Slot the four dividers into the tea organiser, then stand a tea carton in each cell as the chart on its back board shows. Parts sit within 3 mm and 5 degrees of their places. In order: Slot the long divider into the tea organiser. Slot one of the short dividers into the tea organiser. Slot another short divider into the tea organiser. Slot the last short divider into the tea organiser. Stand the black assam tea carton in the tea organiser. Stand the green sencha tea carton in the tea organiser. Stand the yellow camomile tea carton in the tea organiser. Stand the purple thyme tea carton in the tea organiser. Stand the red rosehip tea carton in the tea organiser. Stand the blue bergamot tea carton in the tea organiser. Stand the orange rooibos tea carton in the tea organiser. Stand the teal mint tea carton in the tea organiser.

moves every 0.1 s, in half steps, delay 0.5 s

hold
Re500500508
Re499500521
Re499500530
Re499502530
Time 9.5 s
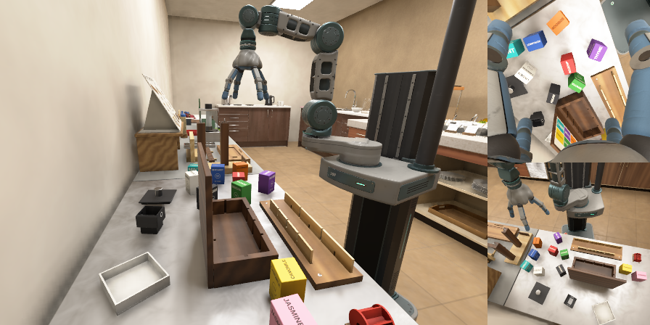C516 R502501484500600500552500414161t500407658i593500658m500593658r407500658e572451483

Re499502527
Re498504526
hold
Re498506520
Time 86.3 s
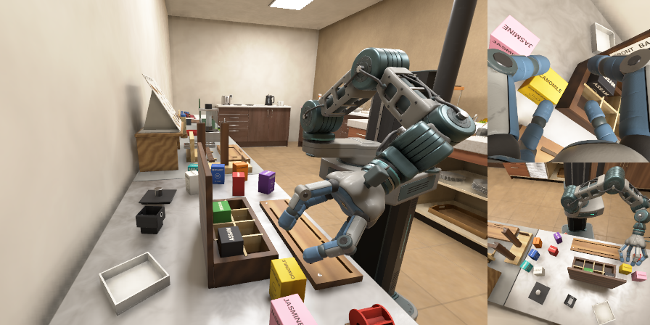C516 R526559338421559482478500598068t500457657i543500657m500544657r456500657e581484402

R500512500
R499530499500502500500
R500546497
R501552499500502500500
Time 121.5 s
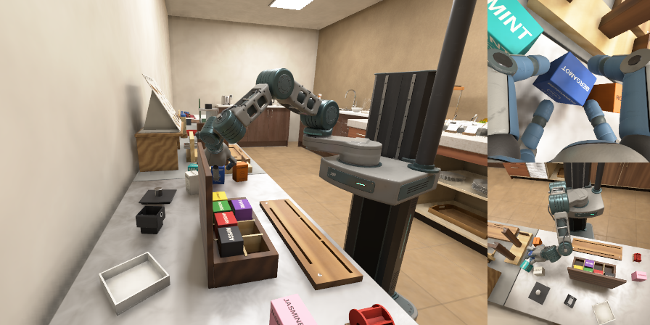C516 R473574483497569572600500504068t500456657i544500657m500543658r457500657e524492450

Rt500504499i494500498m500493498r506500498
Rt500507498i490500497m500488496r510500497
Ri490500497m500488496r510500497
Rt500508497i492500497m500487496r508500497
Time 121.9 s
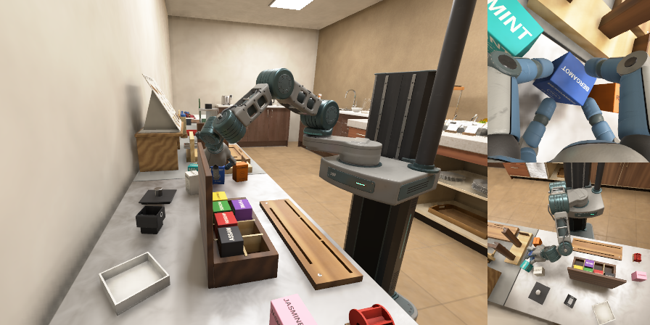C516 R473574484497569572600500504056t500462657i539500657m500537657r463500657e524492450

Rr505500498
Rt500508497i497500499
Rt500508498m500487496
hold
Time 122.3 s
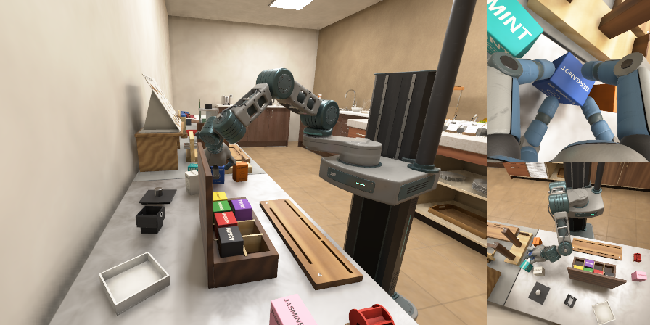C516 R473574484497569572600500504052t500464657i532500656m500535657r469500656e524491450

hold
R500472500500496500500
R501442496500492500500
R508418480500480500500
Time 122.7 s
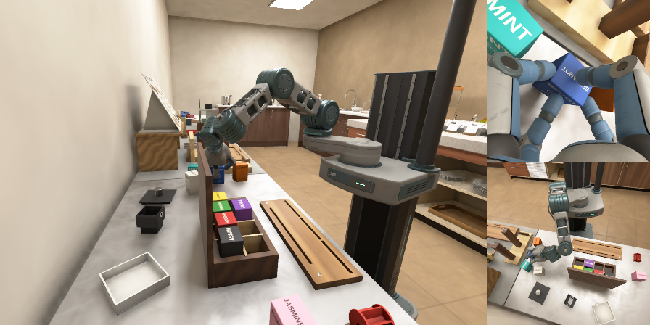C516 R473574484497569572600500504050t500465656i524500653m500535657r477500653e524491450

R513410460501468501500
R520418436501462501500
R527434417501462499500
R529452406501462499500
R532462400501462499500
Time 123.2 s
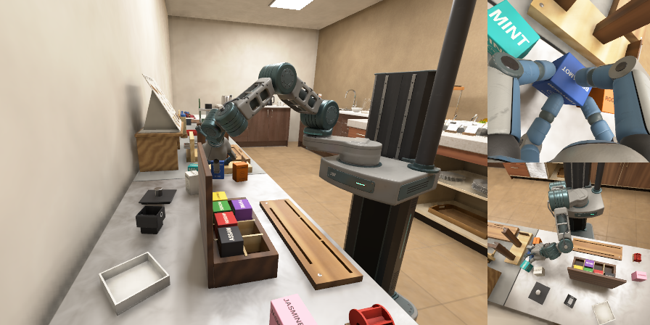C516 R473566483493570571600500509050t500465657i523500653m500534657r477500653e526487451

R535472397500462500500
R533478396500462500500
R533482396500462500500
R536486396500462500500
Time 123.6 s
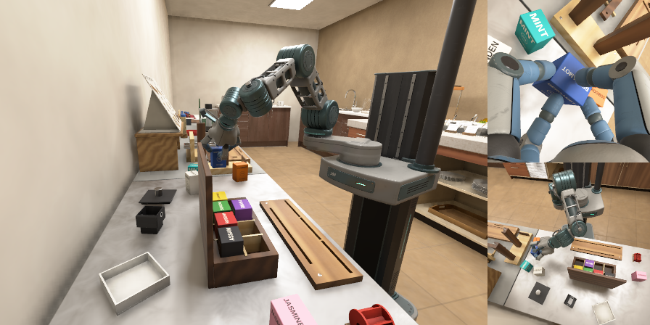C516 R477550468474569567593501536050t500465657i523500653m500534657r477500653e540474450

R536490396501462499500e539500479
R536492396501462499500e535500478
R536494396500462500500e532498478
R537494395500460500500
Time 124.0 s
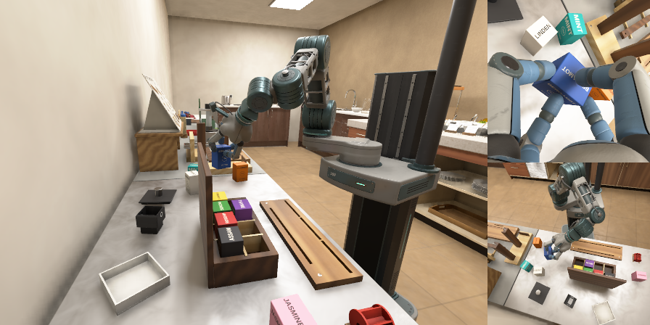C516 R483544446456569557579501561050t500465657i523500653m500534657r477500653e551469446

R537496397500460500500
R537498397500462500500
R536502396500462500500
R537504397500460500500
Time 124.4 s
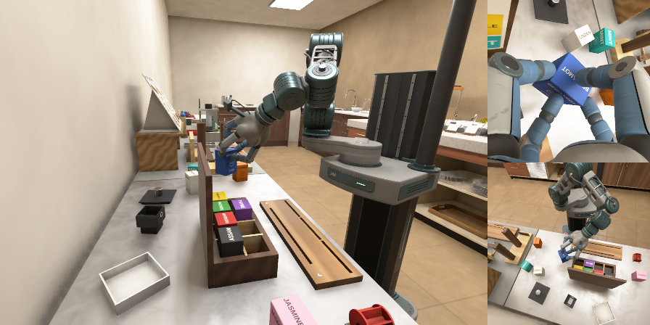C516 R491542424442569543559500580050t500465657i523500653m500534657r477500653e559467441

R537508397500460500500
R536512399499462499500
R536518399499462499500
R535526403500460500500
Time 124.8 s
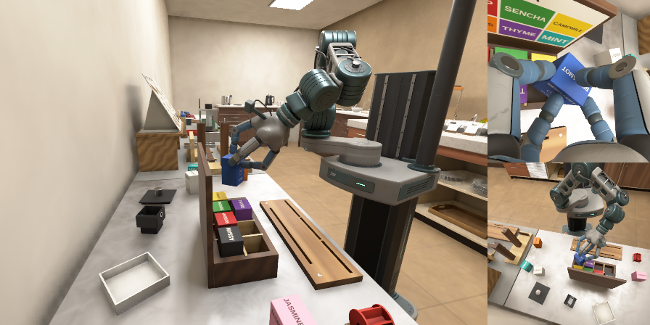C516 R498541401432569525534500594050t500465657i523500653m500534657r477500653e565467436

R531542416499462501500
R523554433497466500500
R513552463499476499500
R505540486499486499500
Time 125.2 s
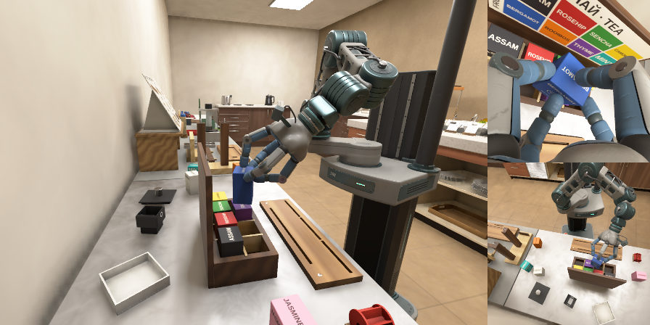C516 R506543378428569505506499600050t500465657i523500653m500534657r477500653e569468430

R500526497500492500500
R499514501
hold
hold
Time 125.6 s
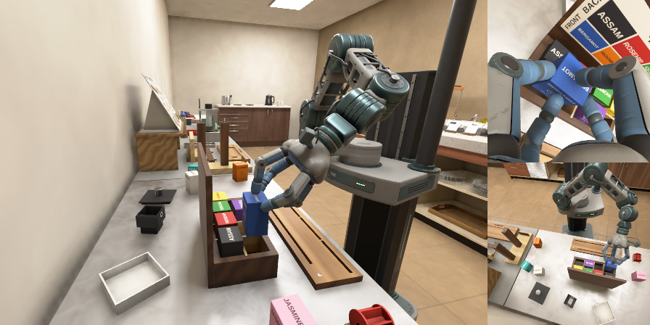C516 R512553361429569486481499598050t500465657i523500653m500534657r477500653e571471425

hold
R499502501499502501500
R497506503
R499512501e501510499
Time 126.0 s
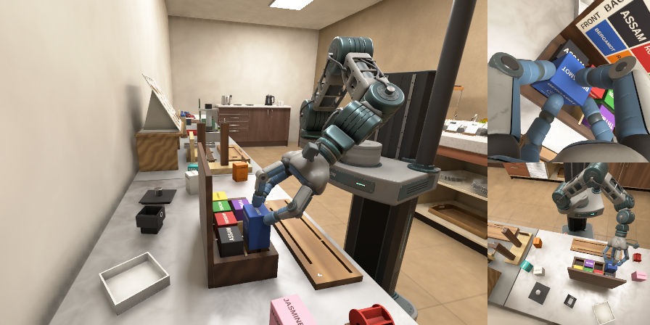C516 R512558360429569483476499597050t500465657i523500653m500534657r477500653e571473424

R499516501e501514499
hold
R500504500
R500500500
hold
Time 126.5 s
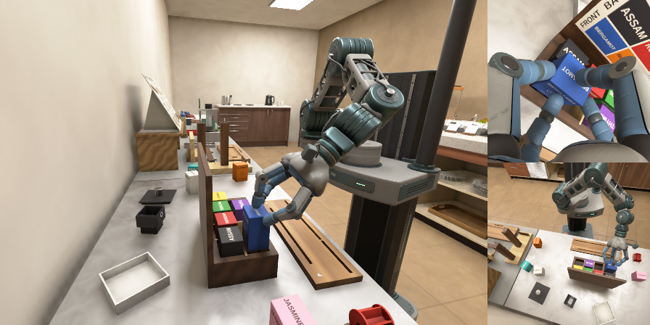C516 R512558361429568483477500597050t500465657i523500653m500534657r477500653e571474424

R500502500
R500518500
R500536500499500501500
R500542500
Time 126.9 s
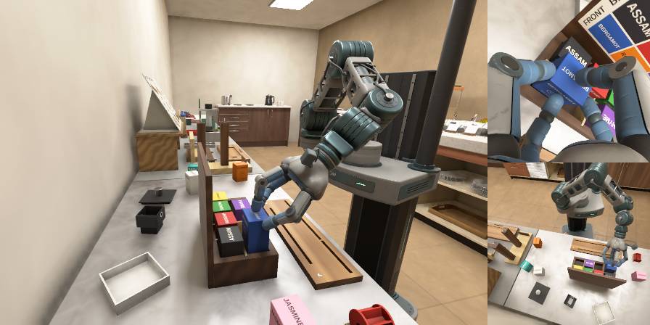C516 R512560361429568483477500597050t500465657i523500653m500534657r477500653e571475424

R501536499
R500526500
R500516500t500506498m500490497
R500508500t500502499m500497499
Rt500499500i501500500m500501500r499500500
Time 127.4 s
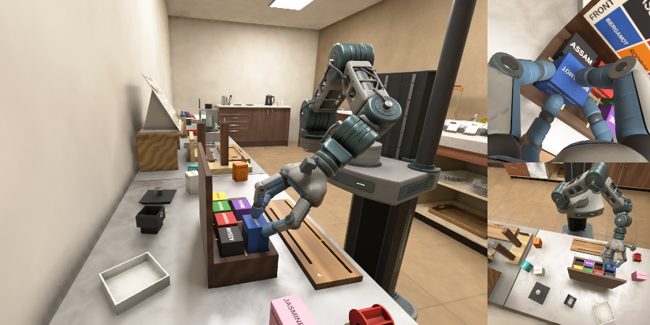C516 R512565361428568483477500597050t500465657i523500653m500534657r477500653e571477422

Rt500497500i503500500m500503500r497500500
Rt500496500i505500500m500504500r495500500
hold
Rt500499500i507500502r493500502
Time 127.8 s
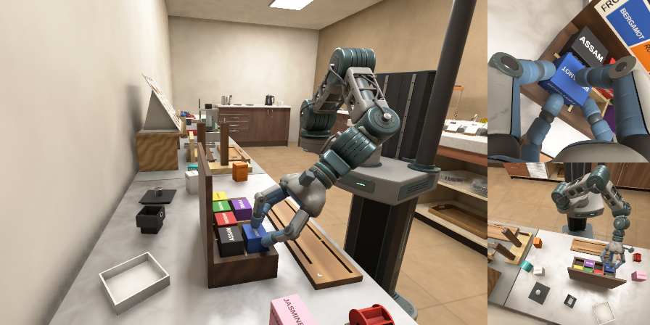C516 R512570361428568483477500597051t500465657i523500653m500535657r477500653e571481420

Ri509500503r491500503
Ri509500503r490500503
R500500500r489500504
Rr487500504
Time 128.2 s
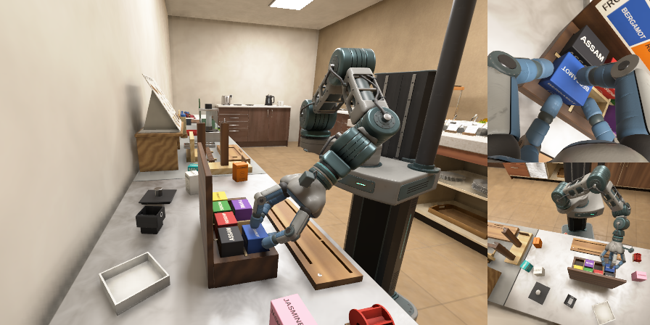C516 R512570361428568483477500597058t500461657i527500653m500538657r474500653e571481420

Rr486500504
Rr485500503
Rr484500504
Rr483500504
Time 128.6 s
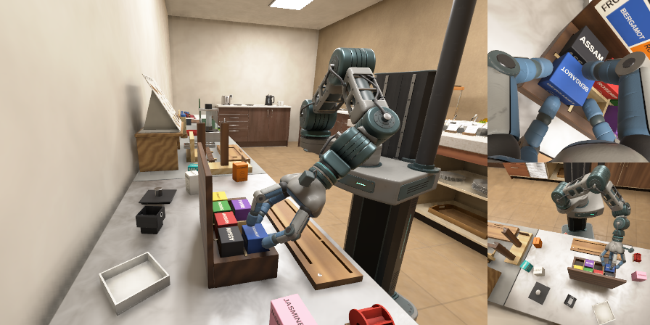C516 R512570361428567483477500597060t500461657i534500656m500539657r471500654e571481420

R503500500r482500504
R501480501r481500504
R502456507501502499500r481500504
R498446534500510500500
R493448565500518500500t500496500i505500500m500504500r499500499
R489462592501526501500t500496501i505500501r505500499
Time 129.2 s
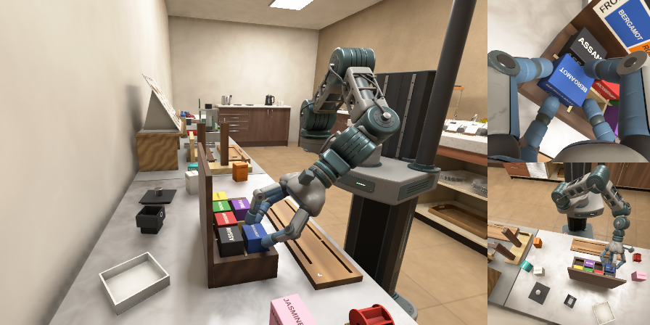C516 R511570361428567483477500597060t500461657i537500656m500539657r469500655e571480420

R488476605501532501500i505500501r507500499
R487488609501534501500
R485494611503536503500t500499500
R484496612503536503500
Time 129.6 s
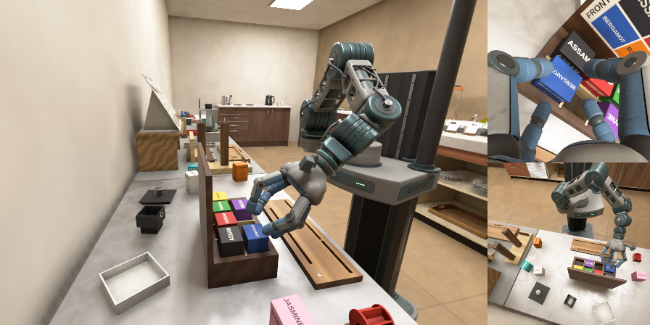C516 R512562363428568485480500598060t500461657i537500656m500539657r450500659e571476424

R485500611503534503500i501500500
R485502613500534503500
R487504612501534501500
R485502611501534501500e494500530
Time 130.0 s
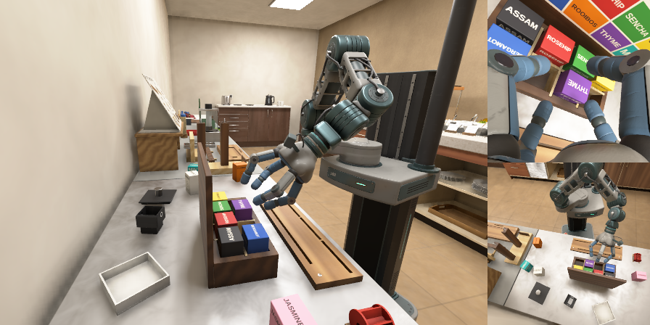C516 R509556385426567500500500600067t500457658i542500657m500543657r456500658e572470433

R485504611503534503500e494502530
R485506613503534503500e491504527
R485506611501534501500
R485506611501534501500
